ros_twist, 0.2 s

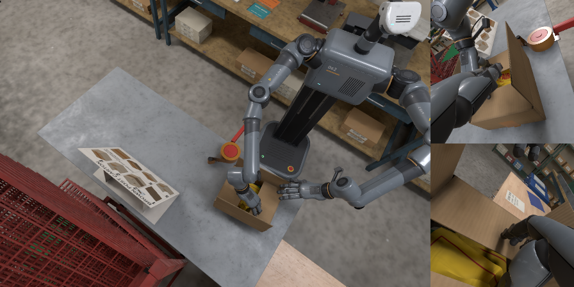R 711 -149 110, 6 -3 -100, 28 96 -1, 96, tips 17 -13 122, 29 106 124, 6 107 124, -18 107 121. L 600 44 208, -1 4 -100, -32 95 4, 28, tips 58 -103 74, 33 -143 96, 6 -153 102, -22 -145 97. Base. Camera 1035 -256 1299, -40 -12 -91, -42 90 7

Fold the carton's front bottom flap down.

right_twist: {linear: {x: 0.000, y: 0.000, z: 0.000}, angular: {x: 0.00, y: 0.00, z: 0.00}}
right_gripper: {position: 0.096}
right_thumb: {thumb_x: 0.000, thumb_y: 0.000, thumb_z: 0.000}
right_index: {index_x: 0.000, index_y: 0.000, index_z: 0.000}
right_middle: {middle_x: 0.000, middle_y: -0.006, middle_z: 0.002}
right_ring: {ring_x: 0.000, ring_y: 0.000, ring_z: 0.000}
left_twist: {linear: {x: -0.092, y: -0.006, z: 0.020}, angular: {x: -0.19, y: -0.05, z: 0.39}}
left_gripper: {position: 0.028}
left_thumb: {thumb_x: 0.000, thumb_y: 0.000, thumb_z: 0.000}
left_index: {index_x: 0.000, index_y: 0.000, index_z: 0.000}
left_middle: {middle_x: 0.000, middle_y: 0.000, middle_z: 0.000}
left_ring: {ring_x: 0.000, ring_y: 0.000, ring_z: 0.000}
cmd_vel: {linear: {x: 0.000, y: 0.000}, angular: {z: 0.00}}
